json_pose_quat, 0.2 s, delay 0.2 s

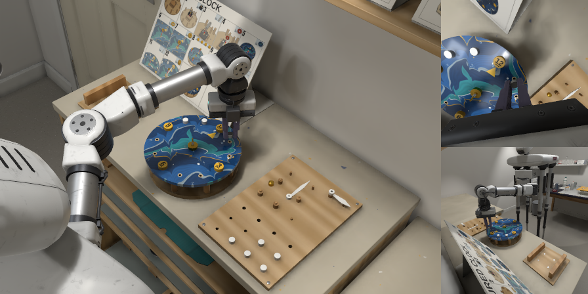R 840 92 86, -1 0 -100, 64 -77 0, 13. Base. Camera 23 -420 1020, 58 39 -72, 57 -82 2
{"arm": {"position": [0.840, 0.092, 0.086], "rotation": [0.001, 0.940, 0.340, -0.004], "gripper": 0.013}, "base": [0.000, 0.000, 0.000]}

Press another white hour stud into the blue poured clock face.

{"arm": {"position": [0.840, 0.092, 0.076], "rotation": [0.000, 0.940, 0.341, -0.003], "gripper": 0.006}}
